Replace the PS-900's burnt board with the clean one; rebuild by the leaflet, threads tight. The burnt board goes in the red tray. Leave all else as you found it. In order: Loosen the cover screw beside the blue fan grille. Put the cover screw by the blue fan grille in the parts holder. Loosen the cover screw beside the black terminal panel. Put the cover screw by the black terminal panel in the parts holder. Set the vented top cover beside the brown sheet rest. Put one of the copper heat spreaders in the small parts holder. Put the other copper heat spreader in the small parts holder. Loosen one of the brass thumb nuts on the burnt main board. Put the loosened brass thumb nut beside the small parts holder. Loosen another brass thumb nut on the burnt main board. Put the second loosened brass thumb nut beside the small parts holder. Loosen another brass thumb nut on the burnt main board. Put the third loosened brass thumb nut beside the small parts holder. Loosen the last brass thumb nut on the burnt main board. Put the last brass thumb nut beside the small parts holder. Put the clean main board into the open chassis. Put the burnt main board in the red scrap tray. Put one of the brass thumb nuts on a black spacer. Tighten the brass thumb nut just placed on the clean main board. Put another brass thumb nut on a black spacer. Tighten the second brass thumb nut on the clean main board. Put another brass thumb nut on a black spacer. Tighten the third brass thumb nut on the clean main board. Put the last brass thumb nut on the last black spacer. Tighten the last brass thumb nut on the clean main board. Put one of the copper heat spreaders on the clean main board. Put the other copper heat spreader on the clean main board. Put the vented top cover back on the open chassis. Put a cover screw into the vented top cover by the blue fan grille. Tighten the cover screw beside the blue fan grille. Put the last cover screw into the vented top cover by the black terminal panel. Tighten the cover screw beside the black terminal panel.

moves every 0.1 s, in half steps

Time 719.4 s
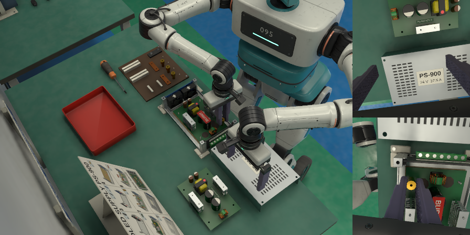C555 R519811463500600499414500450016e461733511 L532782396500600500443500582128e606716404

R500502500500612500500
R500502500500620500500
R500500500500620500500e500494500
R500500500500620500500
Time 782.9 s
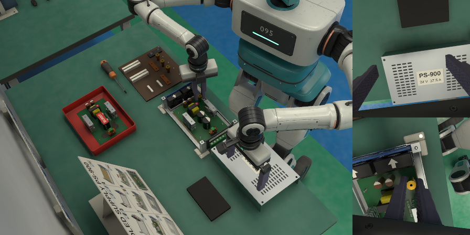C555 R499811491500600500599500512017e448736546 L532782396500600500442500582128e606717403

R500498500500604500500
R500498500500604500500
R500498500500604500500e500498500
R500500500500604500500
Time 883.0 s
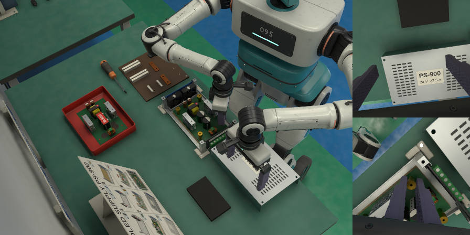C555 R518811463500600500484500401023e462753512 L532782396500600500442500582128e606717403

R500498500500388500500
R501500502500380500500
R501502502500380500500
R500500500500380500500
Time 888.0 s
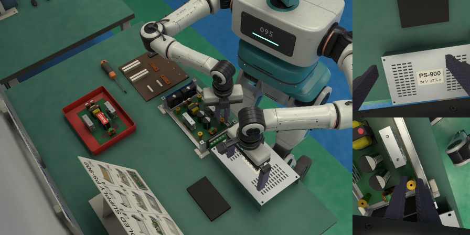C555 R518811463500600500600500497016e461748511 L532782396500600500442500582128e606717403

R500498500500612500500
R500500500500612500500
R500500500500612500500
R500500500501614502500
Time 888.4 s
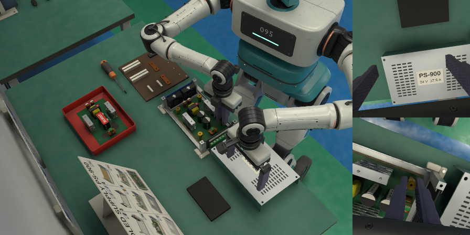C555 R518811463500600500566500425016e461750511 L532782396500600500442500582128e606717403

R500500500500614500500
R500500500500606500500
R500500500500566500500
R500500500500524500500
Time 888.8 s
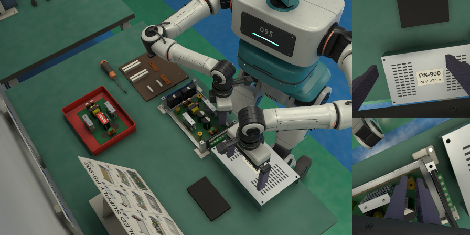C555 R518811463500600500502500400016e462752511 L532782396500600500442500582128e606717403

hold
hold
R500500500500502500510
hold
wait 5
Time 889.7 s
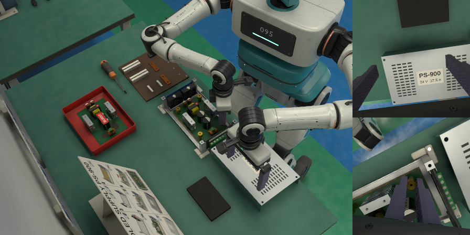C555 R518811463500600500500500400016e462752511 L532782396500600500442500582128e606717403

hold
hold
hold
R500496500
R500482500
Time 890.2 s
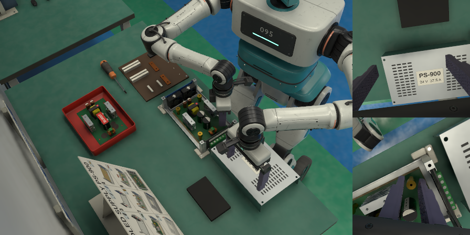C555 R518811463500600500499500400026e462752511 L532782396500600500442500582128e606717403

R499466503500496500540
R492450511500478500540
R480446523500456500540e483454520
R461464547500430500540e466454553
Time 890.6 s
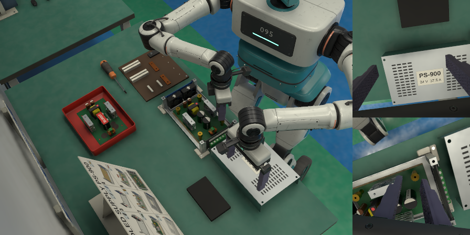C555 R516801465500600500516500401045e460746513 L532782396500600500442500582128e606717403

R445484568500408500529e456474582
R436496577502398499500
R434500578502396499500
R434498578501398502500
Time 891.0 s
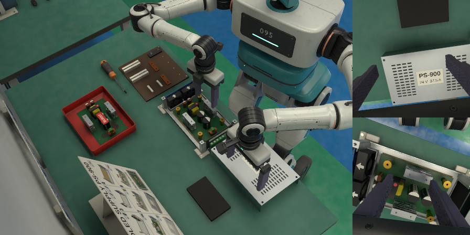C555 R503799481500600499578499437074e450743534 L532782396500600500443500582128e606718403

R435500580501398502500
R436502577503398501500e492498614
R438502576503400501500
R438500574501404502500
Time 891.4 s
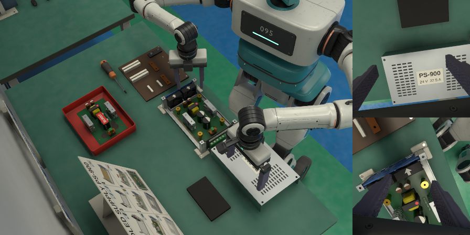C555 R488799497500600499600500508074e448743560 L532781395500600500442500582128e606716403

R440500573502406499500
R441500570502406499500
R442504572501406502500
R442508572501406502500
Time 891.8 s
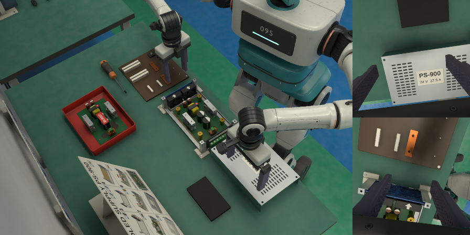C555 R475799513500600499570500571074e453741585 L532782396500600500442500582128e606716403

R441514570503404501500
R440518568501406502500
R443520569500406500500
R445522568501408502500e549490562
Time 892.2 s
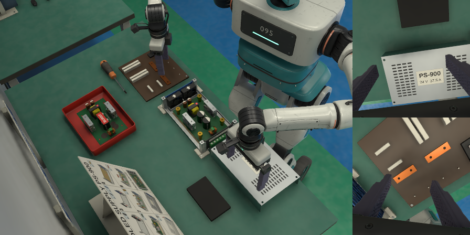C555 R462803528500600499507501600074e464738603 L532782396500600500442500582128e606716403

R447524565501414502500
R454524555501422502500
R467528541503438501500
R480532523503458501500
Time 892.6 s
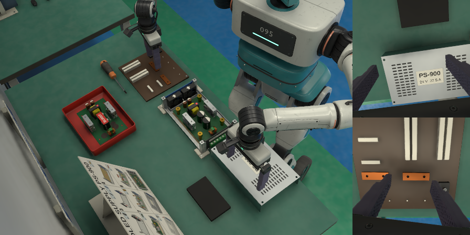C555 R452809540500600500452500588074e472736612 L532781396500600500442500582128e606717403

R491520509501480502500
R497506504500494500500
hold
hold
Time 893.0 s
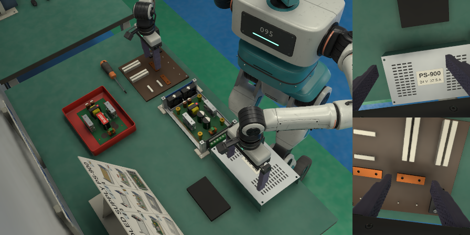C555 R451811541500600500444500583074e473735612 L532782396500600500442500582128e606717403

R502516499
R502532499
R502534499
R502524499
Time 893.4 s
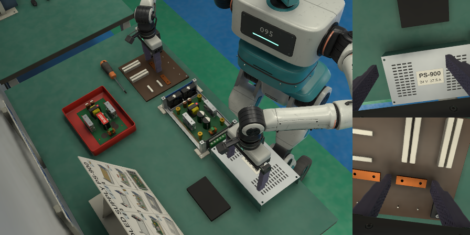C555 R451817541500600500444500583074e472735611 L532782396500600500442500582128e606717403

R500512500
hold
hold
R500500500498500501460
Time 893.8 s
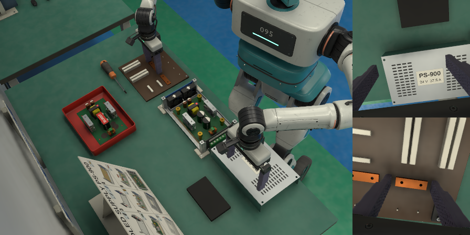C555 R451818541500600500444500583074e472735611 L532782396500600500442500582128e606717403

R500500500498500501460
R500500500500500500460
R500500500500500500460
R502494499500500500490
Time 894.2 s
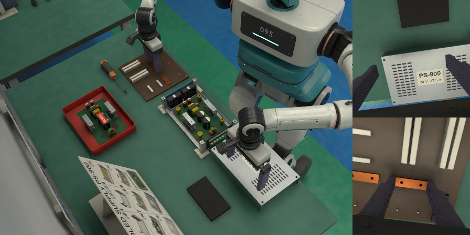C555 R451818541500600500444500583059e472735612 L532782396500600500442500582128e606717403

R504468498500500500490
R508440489500500500490
R528436466
R551448441
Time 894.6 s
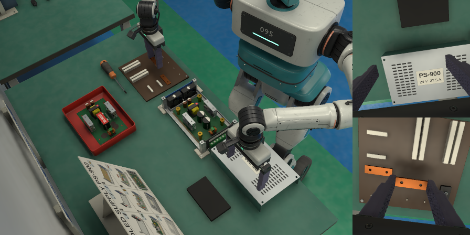C555 R454808537500600499444500583059e472735611 L532782396500600500442500582128e606717403

R563462426
R568470421
R570476418
R570480418e436518396
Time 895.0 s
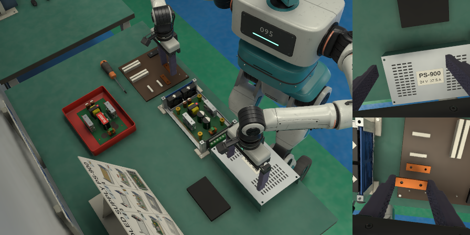C555 R469801521499600500444500583059e459741595 L532782396500600500442500582128e606717403

R570486418
R570492418500498500500
R572498417
R571500415
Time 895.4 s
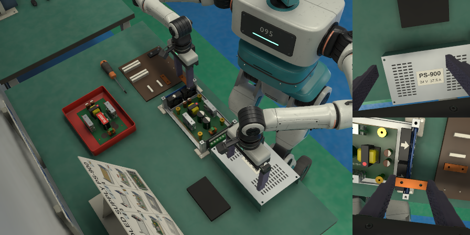C555 R485799503499600501444499583059e448745567 L532782396500600500442500582128e606717403

R572500417e492506368
R570500418e503498373
R565500425
R556500434
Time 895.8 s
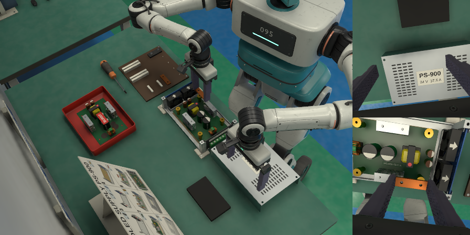C555 R500799486499600501444499583059e449745538 L532782396501600500442500582128e606717403

R545500446
R536500460
R520500477
hold
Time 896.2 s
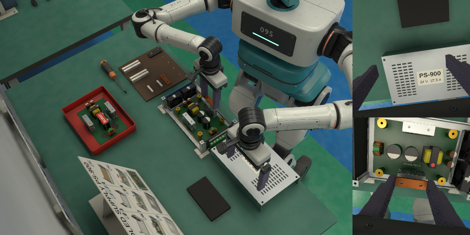C555 R508799477499600500444499583059e453745526 L532782396500600500442500582128e606717403

R500500500499498498500
hold
R500500500500500500500
R500502500
R499512503
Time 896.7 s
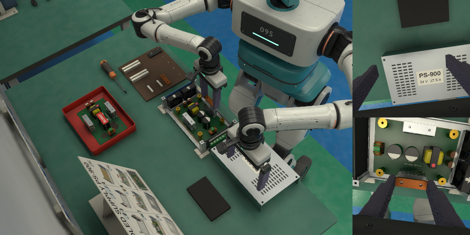C555 R508799477500600500443500582059e453746526 L532782396500600500442500582128e606717403

R499522503
R500524500
R500522500
R500512500
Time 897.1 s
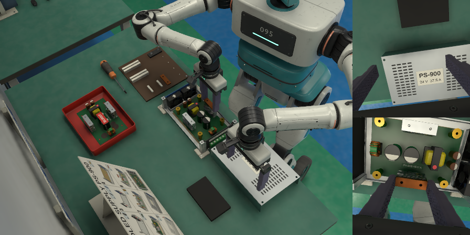C555 R508804477500600500443500582059e453748527 L532782396500600500442500582128e606717403

hold
R500500500
hold
R500500500500500500511
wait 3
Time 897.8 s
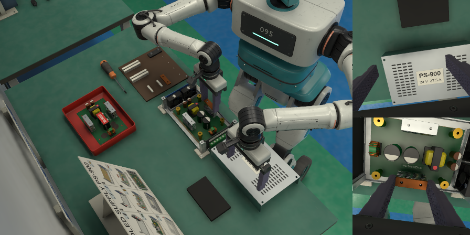C555 R508804477500600500443500582063e453749527 L532782396500600500442500582128e606717403

hold
hold
hold
R500490500
R499476503500500500504
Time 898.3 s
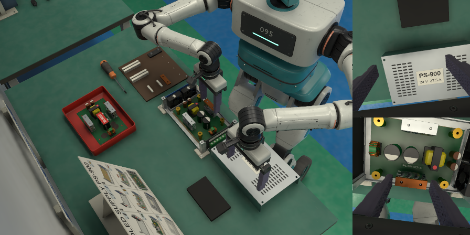C555 R508804477500600500443500582070e453748527 L532782396500600500442500582128e606717403

R486468516
R466466535e482468549
R444480557e475462589
R431496573500502500500e478482616
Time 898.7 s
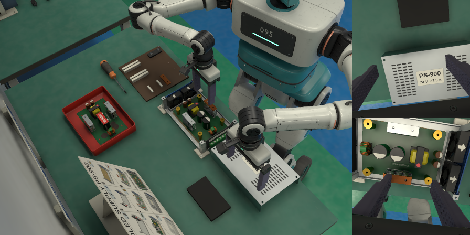C555 R503798482500600500443500582074e449742538 L532782396500600500442500582128e606717403

R426504580e486498632
R424506581e501498631
R425504578e511498633
R425506578
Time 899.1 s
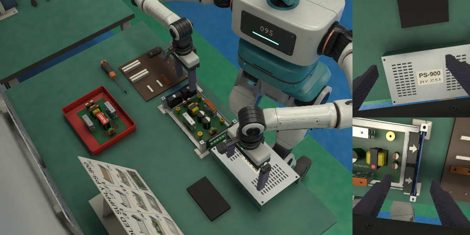C555 R484798501500600499444501583074e448741567 L532781396500600500442500582128e606716403

R426512580
R429518576
R438532565
R450544552503502501500
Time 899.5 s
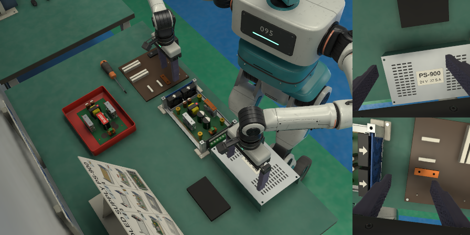C555 R469803517500600499444501583074e457741592 L532782396500600500442500582128e606717403

R466548535
R480544519
R491526509
hold
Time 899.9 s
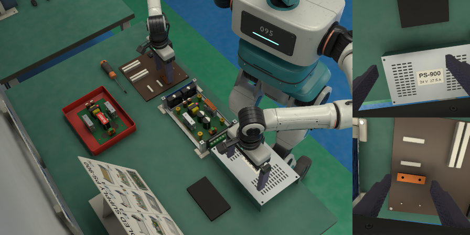C555 R464812522500600500444500583074e460740597 L532782396500600500442500582128e606717403

R500500500
hold
R502502499
R502516499
R501530497
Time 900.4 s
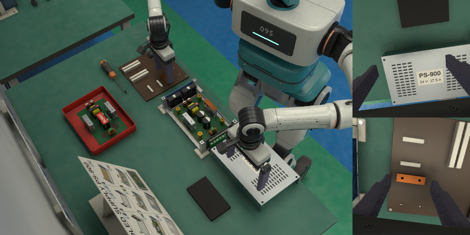C555 R464813522500600500444500583074e460741597 L532782396500600500442500582128e606716403

R501532497
R500524500
R500512500
hold
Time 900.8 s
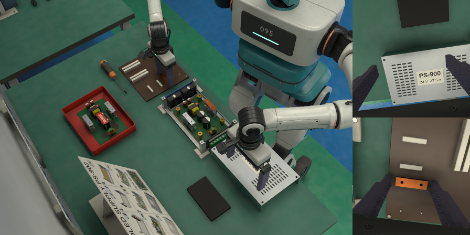C555 R464818522500600500444500583074e459742596 L532782396500600500442500582128e606716403

R500500500
R500500500498500501460
R500500500500500500460
R500500500500500500460
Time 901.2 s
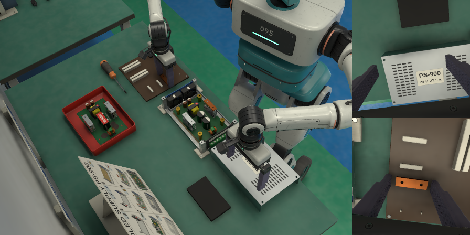C555 R464818522500600500444500583074e460742596 L532782396500600500442500582128e606716403

hold
R500500500500500500460
R500500500500500500490
R500494500500500500490
R500470500500500500490
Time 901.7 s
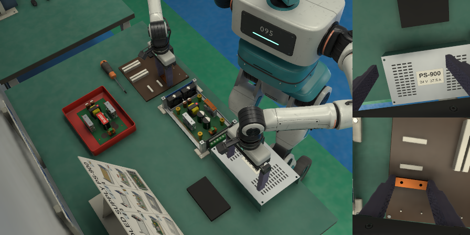C555 R464818522500600500444500583059e460742596 L532782396500600500442500582128e606717403

R502444495
R512428474
R520428450
R527444428
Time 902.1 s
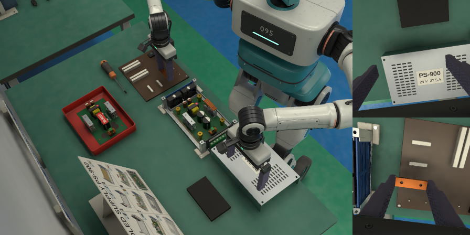C555 R466804516499600500444500583059e456741591 L532782396500600500442500582128e606716403

R532464417500498500500
R535482409
R536494406e471504389
R537500405
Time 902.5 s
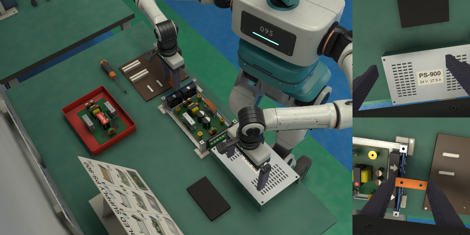C555 R473799500499600500444499583059e448743566 L532782396500600500442500582128e606717403

R537500405
R536500408
R535500409497498499500
R530500418
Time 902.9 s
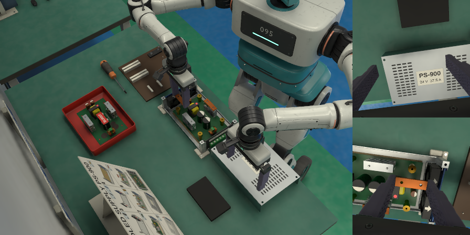C555 R482799477500600500443500582059e448744543 L532782396500600500442500582128e606717403

R527500428
R522500442
R518500455
R510500475
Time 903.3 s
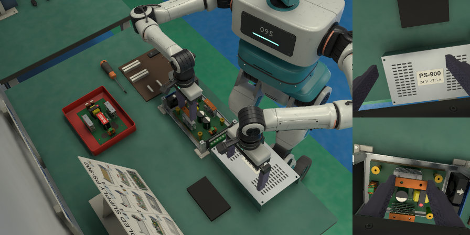C555 R488799464500600500443500582059e452745529 L532782396500600500442500582128e606717403

R503500492500500500500
hold
hold
R501512502
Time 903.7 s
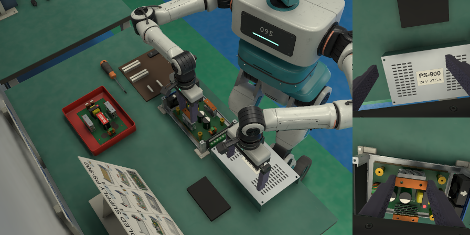C555 R488799463500600500443500582059e452744528 L532782396500600500443500582128e606717403

R499524503
R499526503
R500522500
R500514500
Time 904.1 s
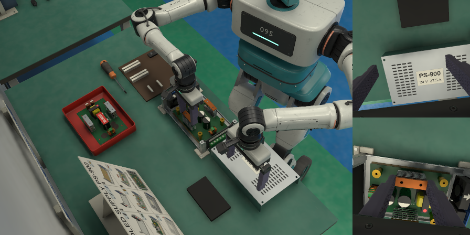C555 R488804463500600500443500582059e452747529 L532782396500600500442500582128e606717403

hold
hold
hold
R500500500500500500511
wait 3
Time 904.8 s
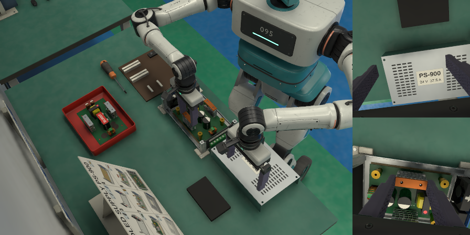C555 R488805463500600500443500582059e452747529 L532782396500600500442500582128e606717403

hold
hold
R500494500 L496496502501500502500
R500482500 L489488505504502503500
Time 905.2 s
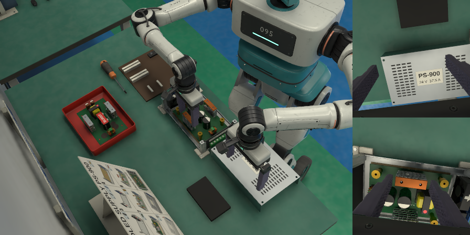C555 R488804463500600500443500582070e452747529 L531781396500600500443500582128e606717403

R505466497 L480506510510500506460
R516450492499500498503 L471546514517500512460
R541454479496500497500 L470572515521500514460
R572476466494500496500 L471570514521500514460
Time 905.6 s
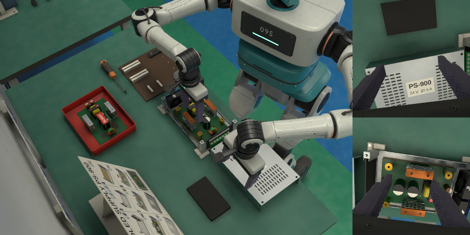C555 R492795461501600498443502582072e453743525 L526789398493599511444486581100e605723402

R590494457494500496500 L477558512517500512472
R595502452493500495500e534494434 L482548509512500510500
R596504451492500493500e536498437 L487532506508500507500e501518497
R596502454492500493500 L495514503e502504499
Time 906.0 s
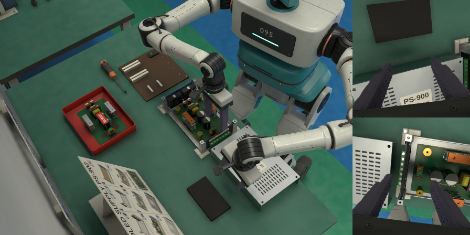C555 R516795450505600493443509582073e461743511 L521800400485597522445474579072e605731401

R596502454490500494500
R596504454491498496500
R596504454491498496500
R597504453490500494500
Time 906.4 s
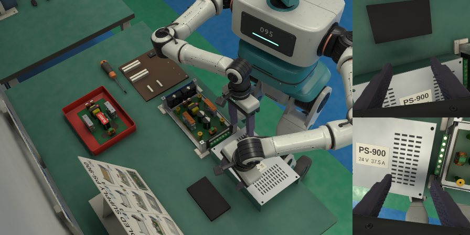C555 R534796442508599488443515581073e472743498 L521800401485597522445474579072e605731400

R596508454492500493500
R593512453492500493500
R586514457490500494500
R577512461491500496500
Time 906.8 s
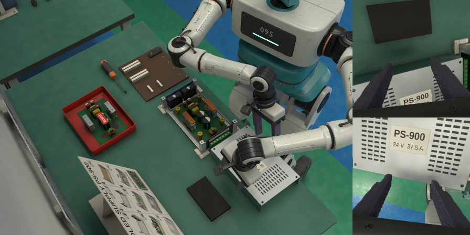C555 R557798432513597482444522580073e486744488 L522800401485597521445474579072e605731400

R566510467494500496500
R554510473496500496500
R534506483496500497500
R514502493
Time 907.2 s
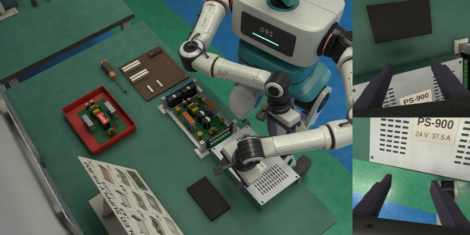C555 R567800427514597479445525579073e495745483 L522800401485597521445474579072e605731400

hold
R500500500
hold
R500512500 L501512502
R500532500 L504532503
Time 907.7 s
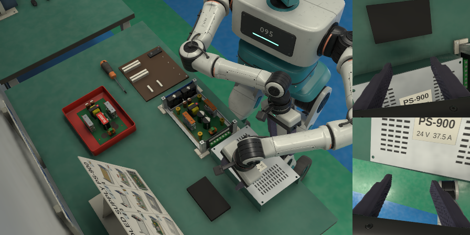C555 R567801427515597479445526579073e495745483 L522801401485597521445474579072e605731400

R500548500 L505548502500498500500
R500552500 L504554500
R500550500 L503550501
R500542500 L501542502
